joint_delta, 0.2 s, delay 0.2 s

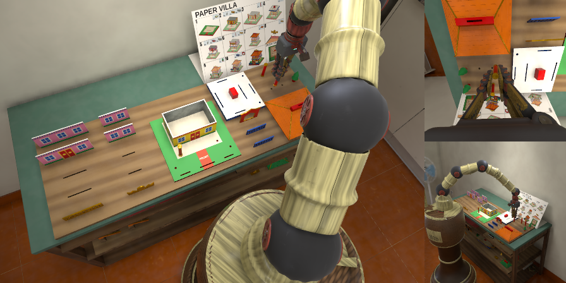R joints 60 41 26 69 0 43 -36, 374 -604 149, 0 -1 -100, 42 91 -1, 13. Torso joints 329. Base. Camera 120 173 984, 27 -39 -88, -76 -65 6

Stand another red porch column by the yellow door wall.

R448377551633502445551498 B500500500
